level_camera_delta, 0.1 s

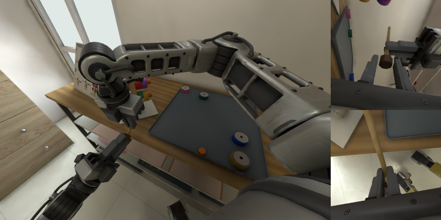R -114 280 242, 5 99 14, 95 0 -32, 7. L -131 304 199, 61 -33 72, -11 -94 -33, 32. Base. Head -23 42. Camera 414, 0 67 74, 100 0 0

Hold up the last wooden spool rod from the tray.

R500500500500500500493 L500500500500500500468 B500500500
